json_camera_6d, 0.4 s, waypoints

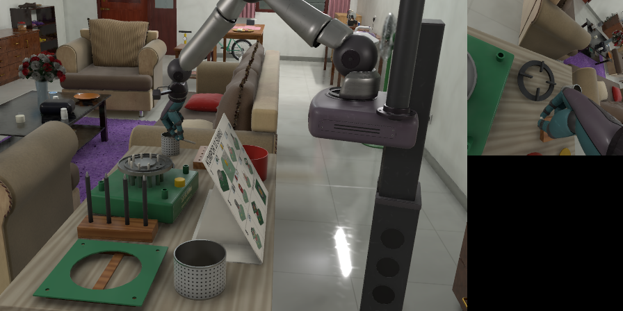R -184 -64 1651, 36 90 25, -72 10 69, 0, tips 15 39 125, 16 56 126, 6 45 64, -10 42 57, -22 42 52. Base. Camera 666, 3 -94 -35
{"arm": {"position": [-0.184, -0.064, 1.651], "rotation": [-0.592, 0.433, -0.679, -0.719, 0.097, 0.689], "gripper": 0.000, "thumb": [0.015, 0.039, 0.125], "index": [0.016, 0.056, 0.126], "middle": [0.006, 0.045, 0.064], "ring": [-0.010, 0.042, 0.057], "little": [-0.022, 0.042, 0.052]}, "base": [0.000, 0.000, 0.000]}

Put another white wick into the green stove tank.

{"arm": {"position": [-0.198, -0.073, 1.569], "rotation": [-0.301, 0.119, -0.946, -0.908, 0.267, 0.323], "gripper": 0.000, "thumb": [0.016, 0.048, 0.122], "index": [0.018, 0.048, 0.123], "middle": [0.006, 0.045, 0.064], "ring": [-0.010, 0.042, 0.058], "little": [-0.021, 0.041, 0.052]}, "base": [0.000, 0.000, 0.000]}
